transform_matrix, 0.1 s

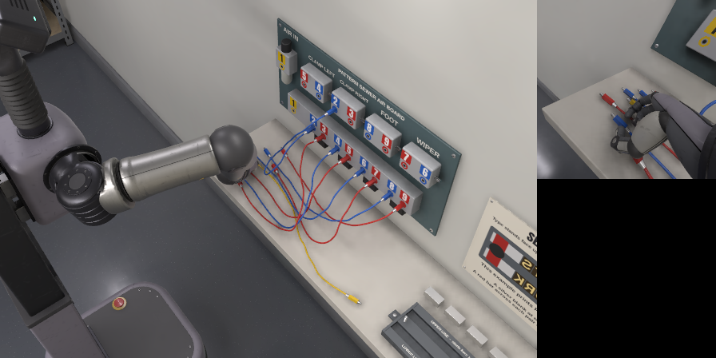R 479 -26 6, -7 41 -91, 99 17 0, 10, tips 15 24 91, 15 55 92, 5 37 62, -9 34 55. Base. Camera -62 -953 1269, 36 52 -77, 80 -60 -4
matrix: -0.154 0.985 -0.073 0.479 0.895 0.170 0.412 -0.026 0.418 -0.002 -0.908 0.006; gripper: 0.010; thumb: 0.015 0.024 0.091; index: 0.015 0.055 0.092; middle: 0.005 0.037 0.062; ring: -0.009 0.034 0.055
base: 0.000 0.000 0.000

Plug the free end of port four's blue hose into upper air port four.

matrix: -0.149 0.987 -0.065 0.480 0.894 0.163 0.418 -0.025 0.423 0.004 -0.906 -0.002; thumb: 0.015 0.023 0.090; index: 0.015 0.055 0.091
